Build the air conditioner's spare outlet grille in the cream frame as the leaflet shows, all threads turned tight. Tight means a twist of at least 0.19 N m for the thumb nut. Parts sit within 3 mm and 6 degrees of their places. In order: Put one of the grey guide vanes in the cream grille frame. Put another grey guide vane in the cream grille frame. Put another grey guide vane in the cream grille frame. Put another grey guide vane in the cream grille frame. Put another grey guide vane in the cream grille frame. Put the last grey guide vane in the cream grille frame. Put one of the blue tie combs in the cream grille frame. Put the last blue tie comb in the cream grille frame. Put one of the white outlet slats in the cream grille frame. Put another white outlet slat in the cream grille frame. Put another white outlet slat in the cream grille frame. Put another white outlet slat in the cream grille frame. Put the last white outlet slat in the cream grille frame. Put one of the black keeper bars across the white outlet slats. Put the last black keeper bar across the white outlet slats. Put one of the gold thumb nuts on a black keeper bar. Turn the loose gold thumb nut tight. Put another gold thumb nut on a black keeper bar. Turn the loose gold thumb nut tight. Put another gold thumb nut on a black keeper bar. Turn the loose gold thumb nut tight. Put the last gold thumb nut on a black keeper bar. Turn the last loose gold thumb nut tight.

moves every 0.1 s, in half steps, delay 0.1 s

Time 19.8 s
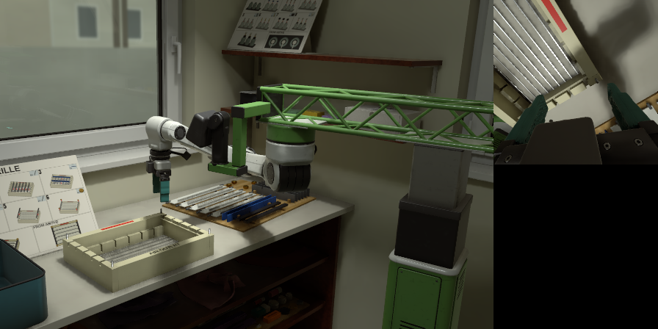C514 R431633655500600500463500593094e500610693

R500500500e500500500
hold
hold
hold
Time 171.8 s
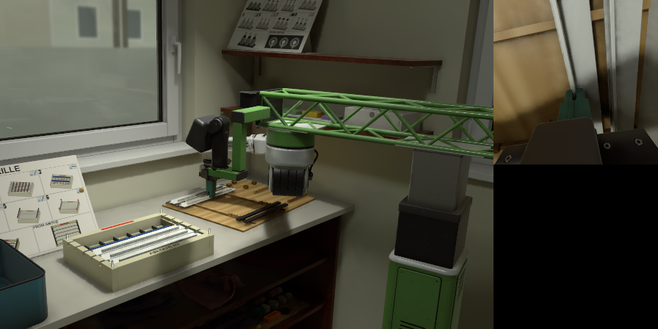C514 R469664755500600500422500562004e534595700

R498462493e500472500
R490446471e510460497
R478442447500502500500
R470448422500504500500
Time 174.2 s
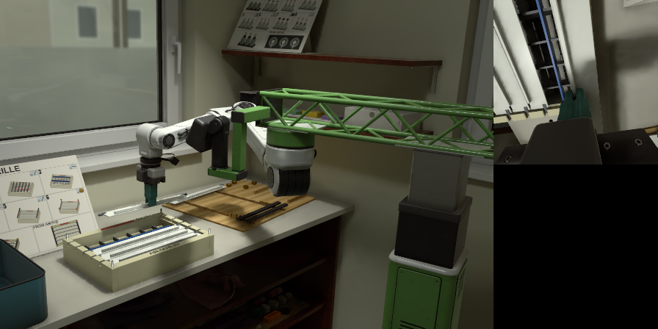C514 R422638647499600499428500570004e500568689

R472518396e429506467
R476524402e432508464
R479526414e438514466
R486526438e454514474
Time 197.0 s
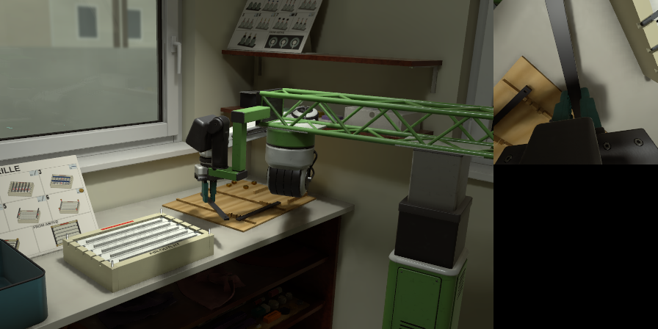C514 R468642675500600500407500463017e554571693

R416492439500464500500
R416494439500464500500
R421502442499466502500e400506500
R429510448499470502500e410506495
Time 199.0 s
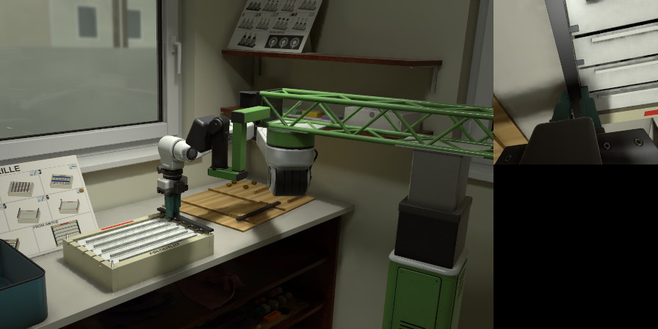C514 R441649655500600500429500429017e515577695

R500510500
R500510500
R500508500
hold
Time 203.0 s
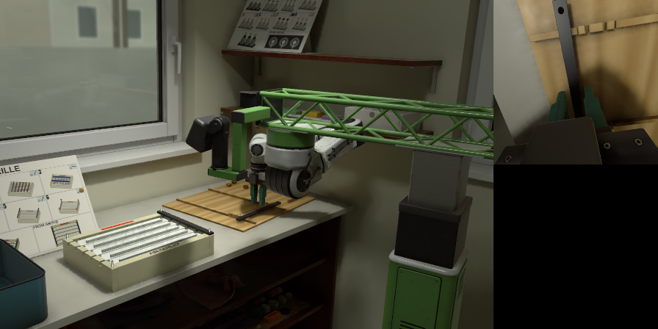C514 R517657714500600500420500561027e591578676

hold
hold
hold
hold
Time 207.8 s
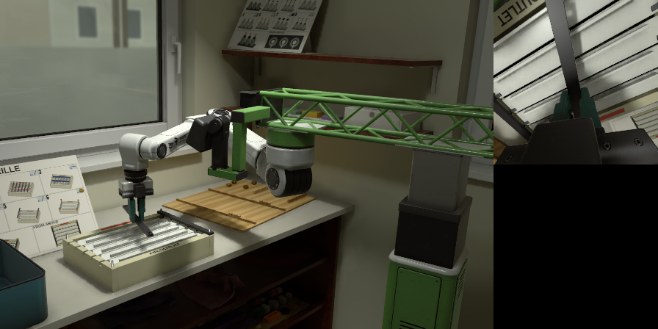C514 R416640615501600501412501453017e478573678

R428500417499478502500e422516428
R430502414500478503500e426518423
R433506414500478503500e429516416
R438510417500480500500e439518419
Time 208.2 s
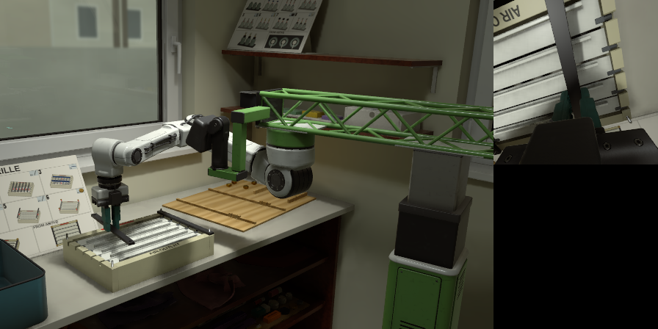C514 R401641597500600500421500438017e461577662

R443514427500482500500e448520423
R460518448499488502500
R475520470499492502500
R489512488
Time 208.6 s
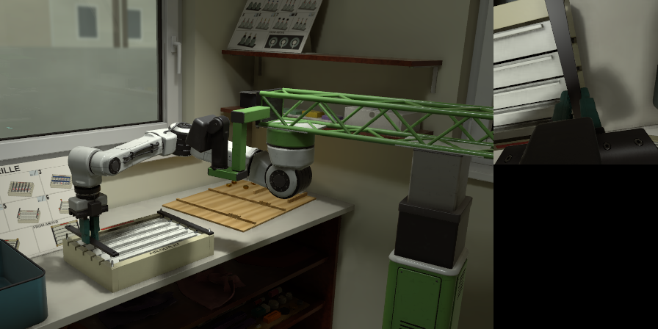C514 R391644584500600500429500430017e450581647

hold
hold
hold
hold
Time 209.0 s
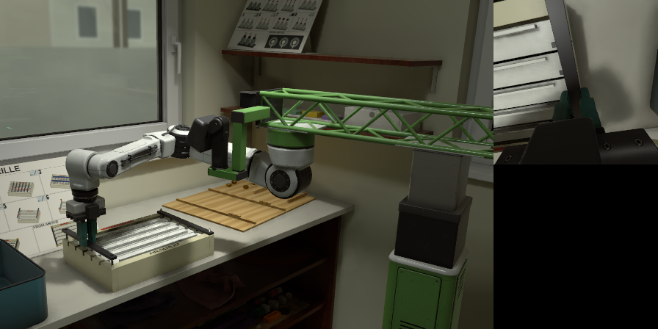C514 R390645583500600500429500429017e449582645

R503500500
R503502500
R502506501
R500510500
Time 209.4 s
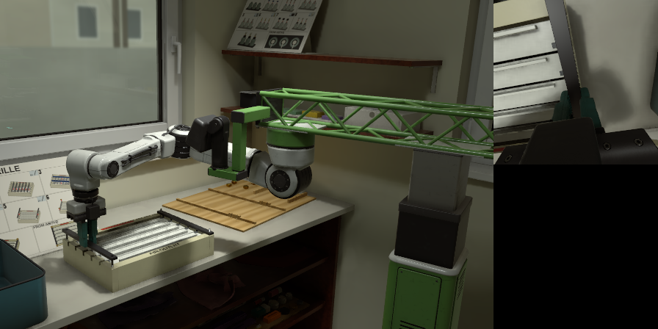C514 R390646583500600500429500429017e449583645

R500510500
R500510500
R500508500
R501510498
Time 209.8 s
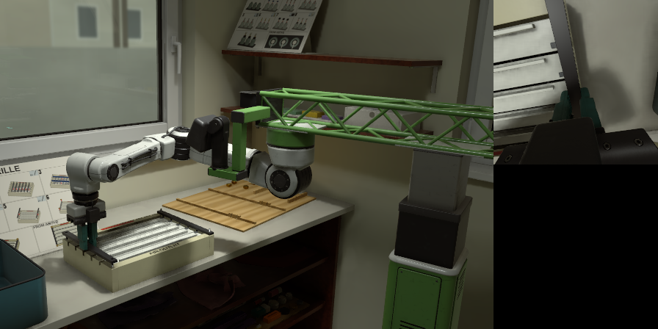C514 R390648583500600500429500429017e449584645

R501510498
R502510501
R502508501
R500508500
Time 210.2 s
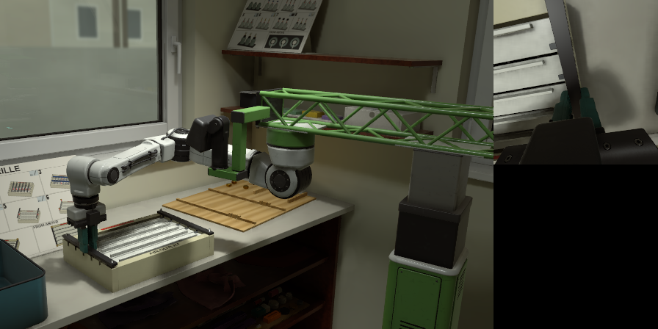C514 R390650583500600500429500429017e449585645

hold
R500502500
hold
hold
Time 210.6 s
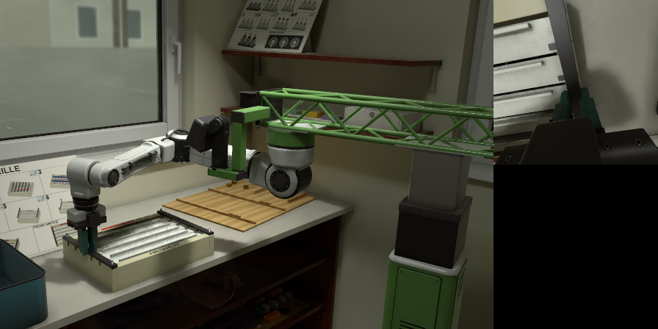C514 R390651583500600500429500429017e449586646

R500498500500500500510
hold
hold
hold
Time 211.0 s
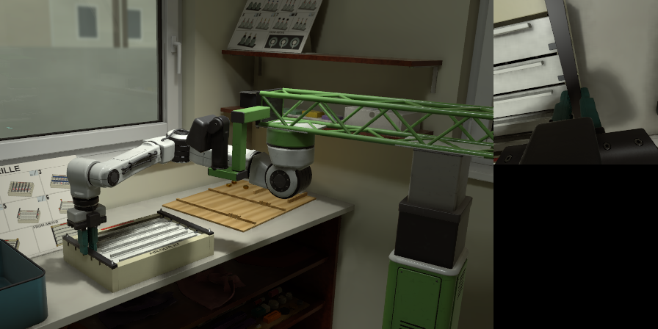C514 R390651583500600500429500429017e449586646

hold
hold
hold
hold
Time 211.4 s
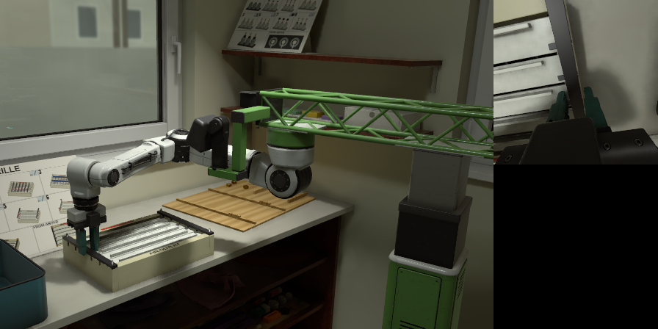C514 R390651583500600500429500429027e449586646

R502482501e503484500
R507464508500500500509e508472506
R520452529500502500500
R537452553500506500500
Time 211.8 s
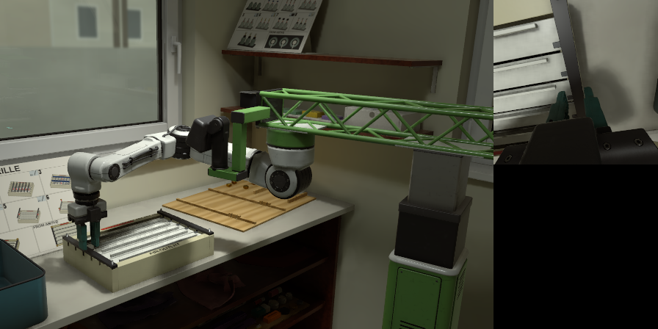C514 R391646584500600500429500429027e449583646

R552462572500508500500e551470574
R561476584500508500500e561476581
R564488589500510500500e568482582
R564494589501510498500e573486578
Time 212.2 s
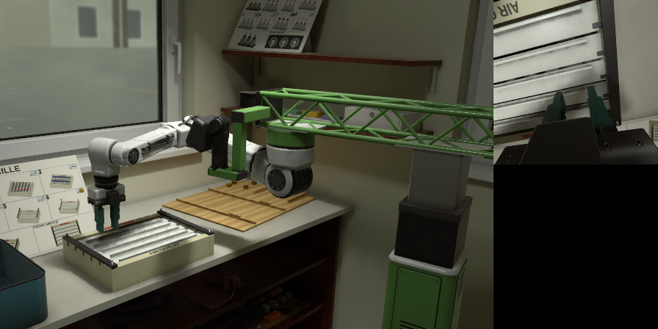C514 R402640600499600500425499433036e459577660

R566496588501508498500e575488572
R566498588498508499500e581492569
R564500589498510499500e586496566
R564502589501510498500e588498560
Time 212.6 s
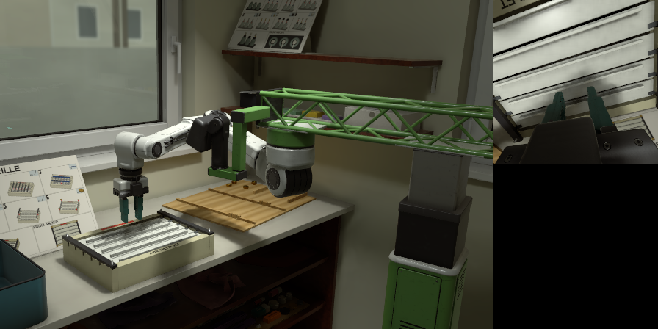C514 R416639619499600500421499439036e475575676

R566502588501508498500e590498554
R566504588501508498500e594500549
R564506589500510500500e595506542
R563510588500510500500e598508537
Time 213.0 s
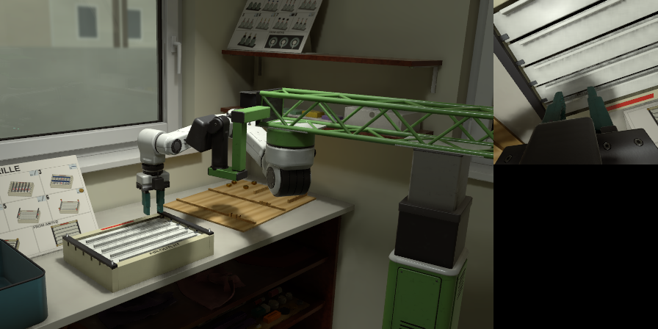C514 R429640637500600500417500444036e495574688

R563514588500510500500e596512530
R564518587501510498500e597512526
R563526585501508498500e592516519
R559534583500508500500e588522514
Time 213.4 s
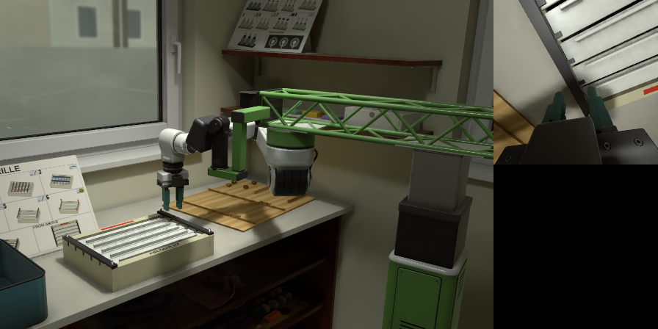C514 R443643656500600500413500450036e516577696

R556544575500508500500e581528511
R547544566500508500500e566528507
R536536549501506498500
R525524533501504498500
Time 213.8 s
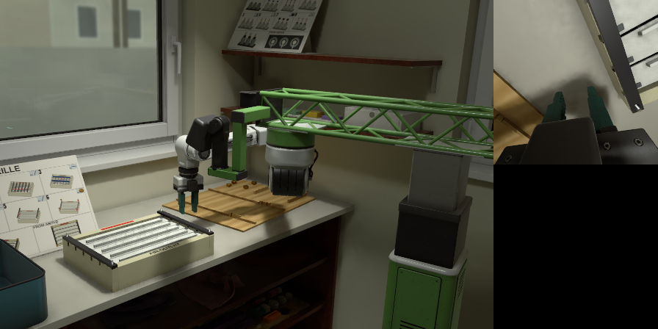C514 R453652671500600500410500455036e533582698

R513512516
hold
hold
R500498500
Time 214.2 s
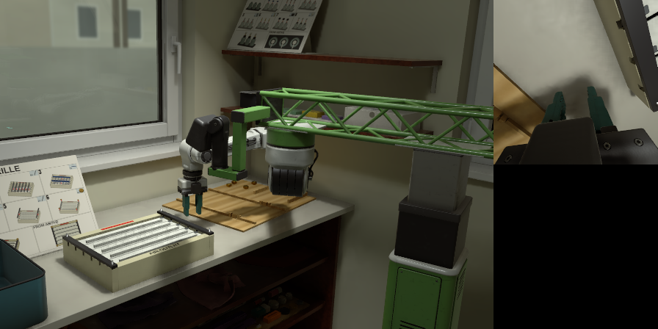C514 R456654674500600500410500456036e538585698

hold
B505497500
B512493500
B520487500
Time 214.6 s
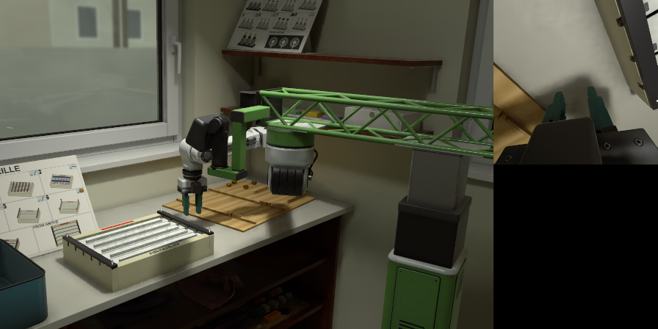C514 R455654676500600501410500456036e537584699

B527483500
B533480500
B535479500
B535479500
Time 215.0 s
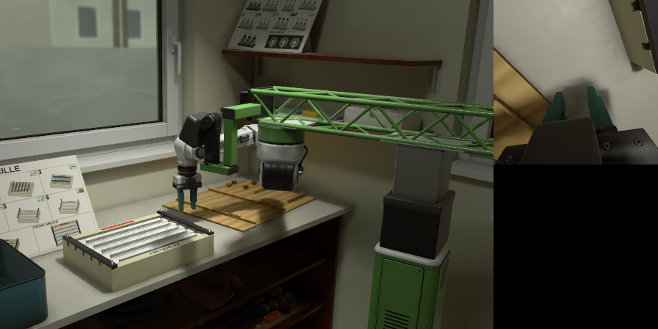C514 R449654689500600501410500456036e532584711

B534479500
B530481500
B524485500
B516491500
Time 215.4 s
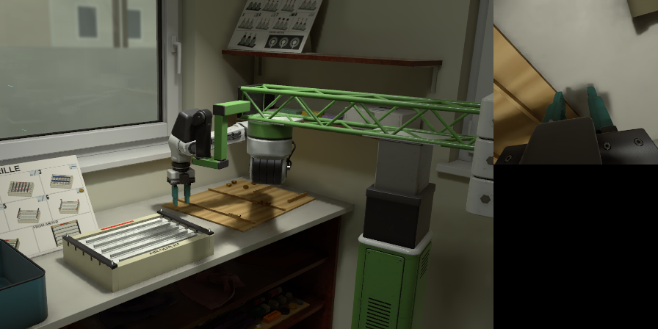C514 R442654704500600500410500456036e524584726

B508496500
hold
hold
hold
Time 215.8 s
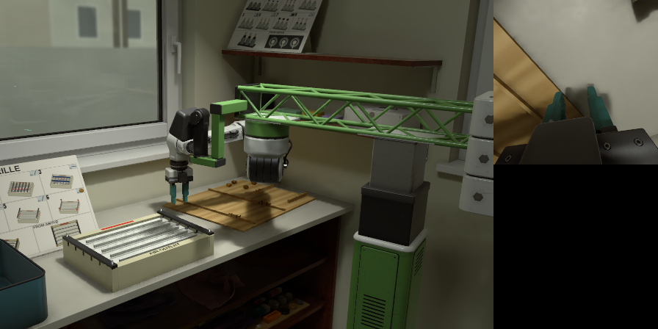C514 R441654707500600500410500456036e522584731

R504502518500502500500
R507504539500506500500
R515508565500510500500
R521510586500512500500
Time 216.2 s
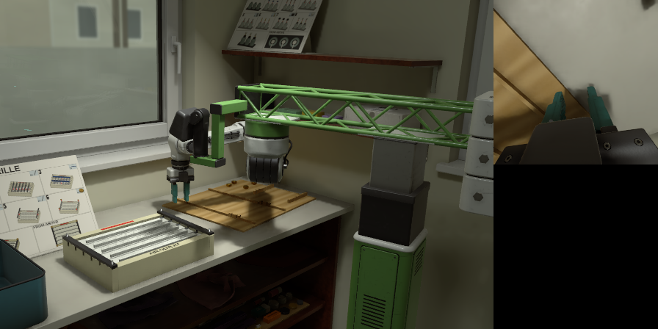C514 R442655712500600500409500459036e524585731

R530510598500512500500e539506495
R536508600500512500500e541500494
R543506600500510500500e541506494
R546506600500510500500e538510494
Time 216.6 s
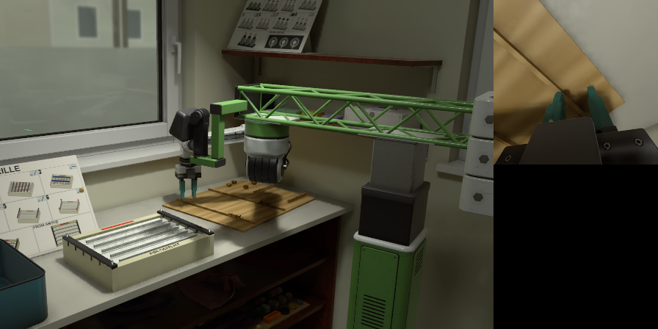C514 R448657733500600500406500467036e532587730

R549506600502510501500e533508493
R550506598502508501500e528506494
R551504597501508498500e522506495
R552504595501508498500e515508497
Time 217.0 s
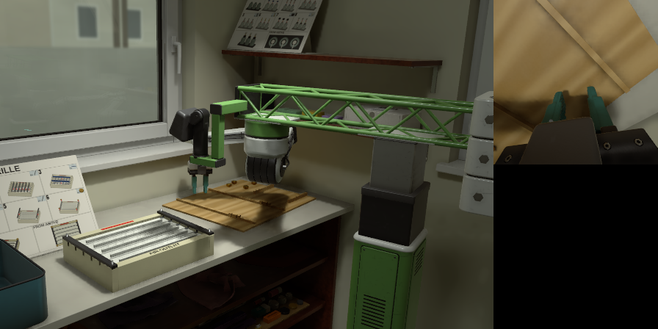C514 R458658754500600500404500473036e539589729

R554504596500510500500e512510497
R555502595502510501500e508510499
R555502592503508500500e503508500
R559502590501508498500e497506500
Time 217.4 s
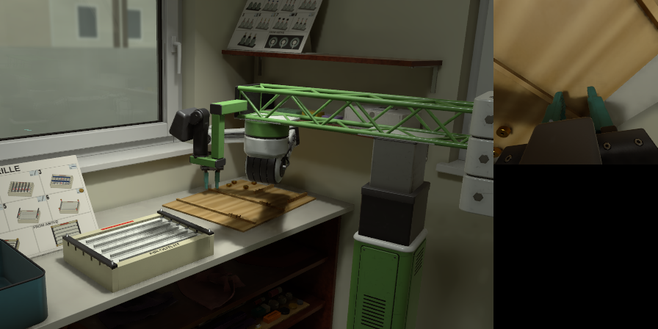C514 R470659774500600500402500480036e542591728

R566502588500508500500e496508502
R571498582500508500500
R581496569502506501500
R587494554503506500500
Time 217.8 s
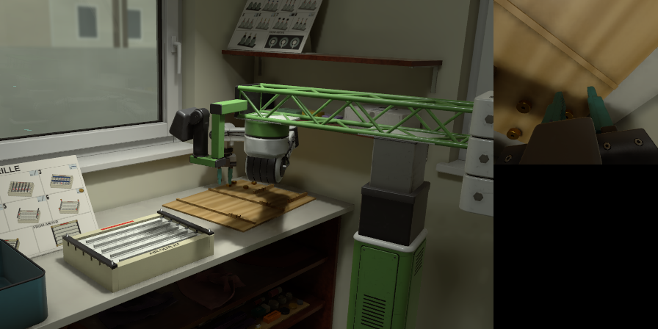C514 R484659792500600499401500485036e541593729

R592492532501506498500e534494489
R586492514
R567496505500502500500
R544500502
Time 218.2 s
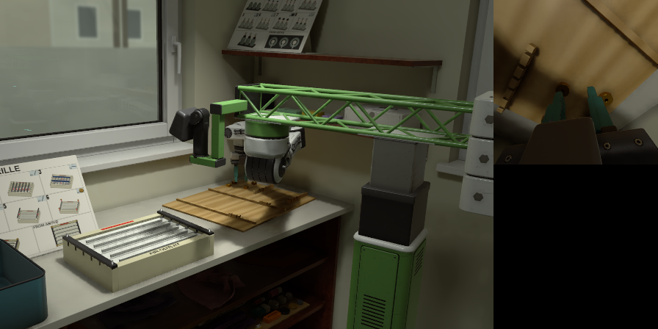C514 R502658798500600500401500488036e548593727

R520502501
hold
hold
hold
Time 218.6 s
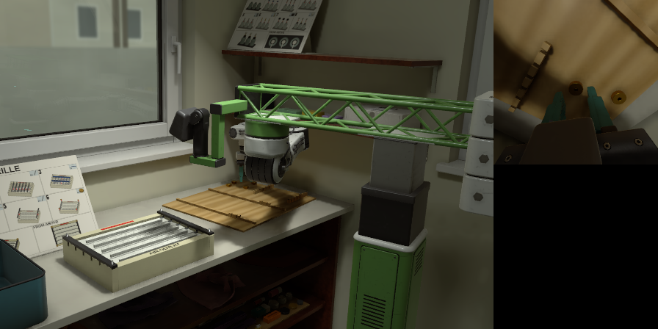C514 R506658798500600500401500489036e551593725

R500516500
R500534500
R498540499
R500530500503500500500
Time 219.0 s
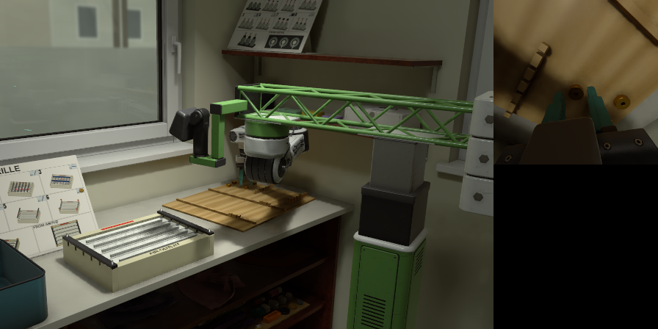C514 R506663798500600500401500489036e551595726

R501518498e504502498
hold
hold
R500498500499500502464
